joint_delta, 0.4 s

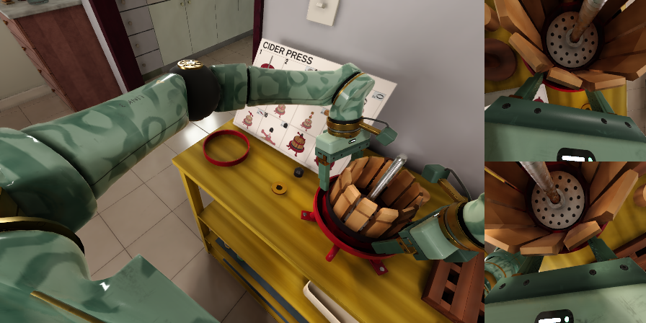R joints 89 42 -93 114 -127 78 -8, 468 -107 895, 15 28 -95, 86 -50 -1, 81. L joints 89 16 -89 66 -108 94 -100, 549 32 897, -17 -29 -94, -87 50 0, 81. Torso joints 297. Base. Camera 148 43 1330, 55 37 -75, 55 -83 0

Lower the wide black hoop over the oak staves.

R492499505498494484506499 L494497503502505496499499 B500500500
